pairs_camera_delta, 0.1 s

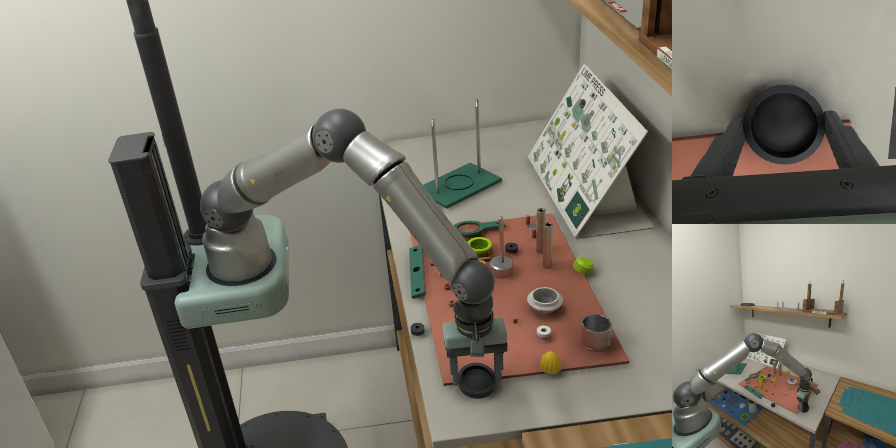R 269 290 1451, 13 84 52, -99 11 7, 70. Base. Camera 1086, -13 -83 -54

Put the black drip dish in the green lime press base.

position x=-3 y=-19 z=-9 rotation rx=-0.1 ry=+0.0 rz=-0.1 grip=-10 | base forward=+0 left=+0 turn_left=+0.0
